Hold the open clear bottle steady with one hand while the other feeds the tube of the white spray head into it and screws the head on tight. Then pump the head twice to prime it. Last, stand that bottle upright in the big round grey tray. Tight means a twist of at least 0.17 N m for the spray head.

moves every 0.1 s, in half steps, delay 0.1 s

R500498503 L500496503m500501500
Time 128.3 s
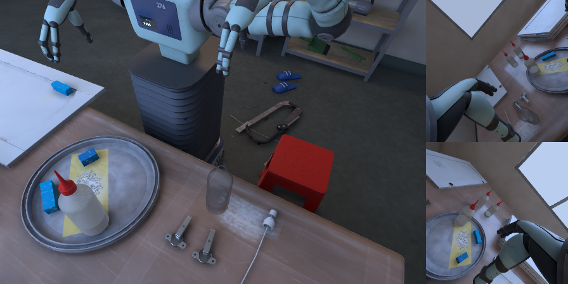C550 R422578383500600500452500412081t513490603i518589604m503590605e378522454 L513563356500600500548500588080t513510603i518411604m503410605e576563405

L503506500501498504500t500499500i500501500
L506522498500494513500t500487503i500508502m500505500
R500496503 L512542493501488524500t500498501i500502501m500503500
L520564487504482535500t500499500i500501500
L525578483504480542500
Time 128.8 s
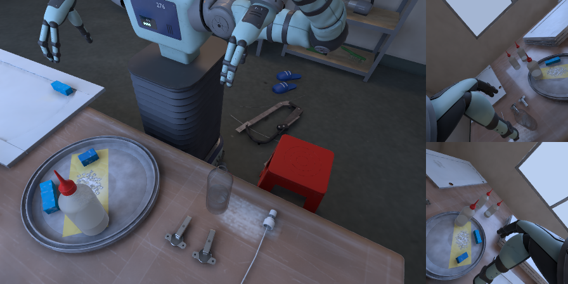C550 R422578383500600500452500412081t513490603i518589604m503590605e378522454 L514571355486599501541505591078t513505605i518415605m504414605e578572406

L525582483504478545500
L522584483505478546500
L522586483505478546500e472646539
L522586483504478545500e456642544
L522588483504478545500e441632551
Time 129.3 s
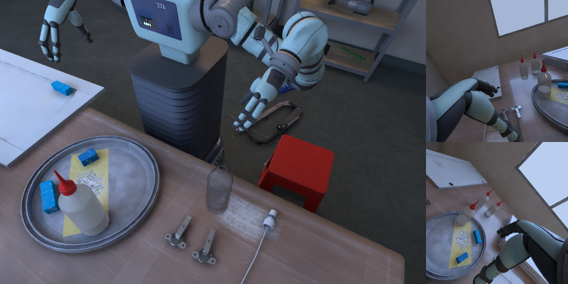C550 R422578383500600500452500412081t513490603i518589604m503590605e378522454 L520595349445583498517514598080t513507604i518414605m504414605e577611415

L525588483505478546500e427620553
L525588483505476546500e418606550
L522588483506476544500e412590547
L521590484504478545500e409576542
L519586485504478545500e411560535
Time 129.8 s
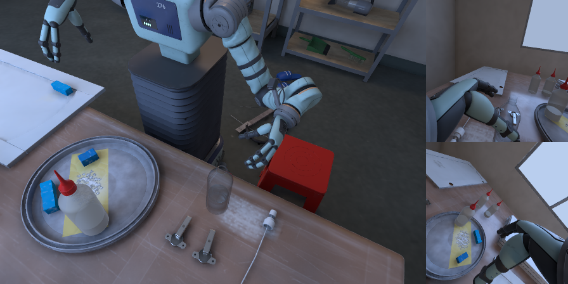C550 R422578383500600500452500412081t513490603i518589604m503590605e378522454 L526619343416552485489510599080t513507604i518414605m504414605e557642429

L519582485504478542500e417544526
L513566487504484532500e435528514
L510542493503488520500
L506522498501492512500
L503508500
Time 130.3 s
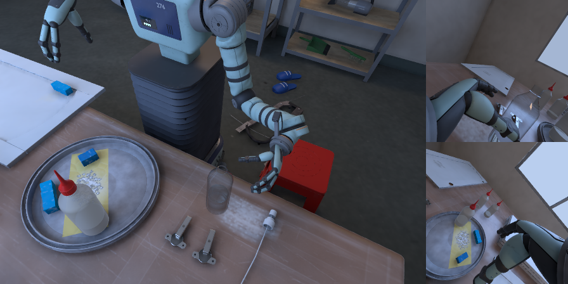C550 R422578383500600500452500412081t513490603i518589604m503590605e379522454 L530637339407524472472501596080t513507604i518414605m504414605e538653436

L500500503500500503500
hold
hold
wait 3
L500492503
hold
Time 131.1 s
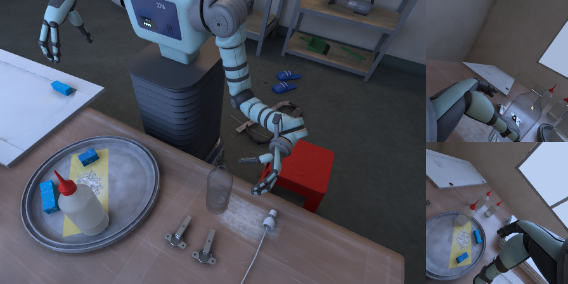C550 R422578383500600500452500412081t513490603i518589604m503590605e379522454 L530638339407522472471500596080t513507604i518414605m504414605e536654436

hold
hold
L486500498i500502500
L470502493t500494502i500506502m500503501
L456506488500498500500t500500501i500501500m500502500e484504499
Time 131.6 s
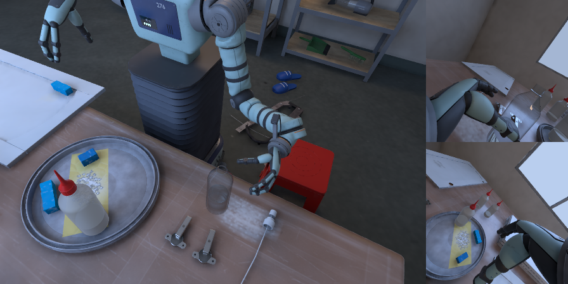C550 R422578383500600500452500412081t513490603i518589604m503590605e379522454 L528638338407522472471500596079t513507604i518416605m504414605e536654436

L445510484t500495501i500504501m500503500e488502501
L442510484t500488502i500509501m500505500e493502500
L445510484502500499500t500499500i500501500m500503500e499500498
L456508488t500500499i500501499m500505500e498500497
L470504493t500507499i500499499m500504500e499500496
